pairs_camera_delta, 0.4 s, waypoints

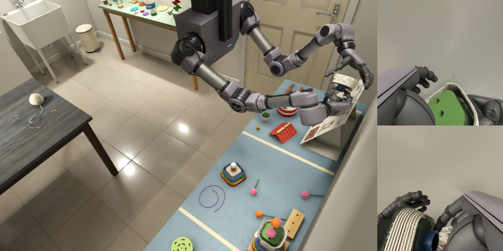R 618 -139 1032, 36 -71 61, 90 44 -2, 18, tips 15 23 124, 22 66 125, 5 45 64, -12 42 57, -28 40 51. L 641 -179 1029, -42 90 11, -73 -41 55, 96, tips 15 29 115, 28 -121 114, 5 -122 115, -18 -122 112, -43 -114 94. Base. Camera 1151, -13 -67 -73

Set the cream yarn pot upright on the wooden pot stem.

R: position x=+0 y=+0 z=+0 grip=-15 thumb thumb_x=+2 thumb_y=+8 thumb_z=-1 index index_x=-1 index_y=-8 index_z=-2 middle middle_x=+0 middle_y=+0 middle_z=+0 ring ring_x=+0 ring_y=-1 ring_z=+1 little little_x=+0 little_y=+0 little_z=+0 | L: position x=-1 y=+2 z=+0 rotation rx=+0.0 ry=+0.0 rz=+0.0 thumb thumb_x=+0 thumb_y=-1 thumb_z=+0 index index_x=+0 index_y=+1 index_z=+0 middle middle_x=+0 middle_y=+0 middle_z=+0 ring ring_x=+0 ring_y=+1 ring_z=+1 little little_x=+0 little_y=+0 little_z=+0 | base forward=+0 left=+0 turn_left=+0.0
